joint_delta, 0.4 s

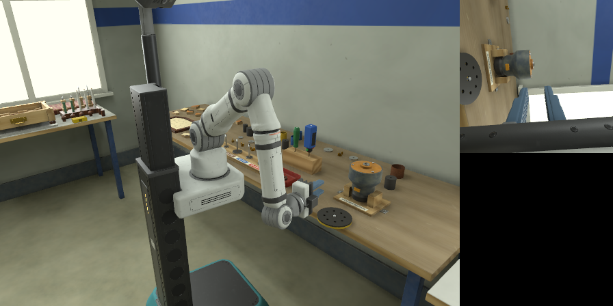R joints 90 49 118 76 93 100, 276 -389 938, 97 24 1, -2 3 100, 24. Torso joints 485. Base. Camera -446 -1103 1484, 44 81 -39, 87 -49 -4

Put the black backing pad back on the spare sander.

R484671421527476422500 B500500500
